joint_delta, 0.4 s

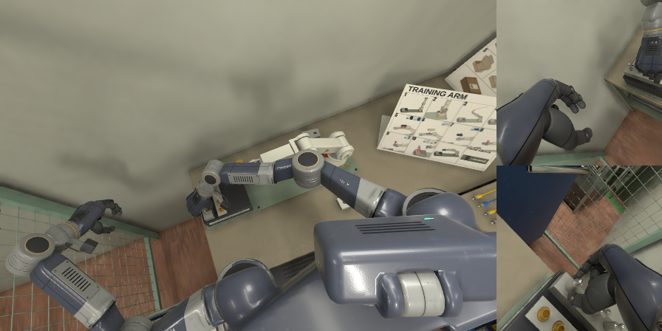R joints -36 75 -78 28 102 -56 -52, 396 332 138, 0 1 -100, -27 96 1, 14, tips 15 26 124, 15 67 125, 6 43 66, -10 40 59, -21 39 54. L joints 90 87 -59 66 103 -92 -46, 403 563 363, 0 0 -100, -91 42 0, 34, tips 15 -22 124, 24 -71 125, 6 -71 125, -10 -40 66, -21 -39 60. Torso joints 597. Base. Camera 96 128 1065, 41 -2 -91, -33 -94 -13

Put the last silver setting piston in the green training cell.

R507504499513496497511499t500501500i500501500m500500507r500501505l500500503 L500500500500500500500501t500500500m500500500l500500500 B500500500
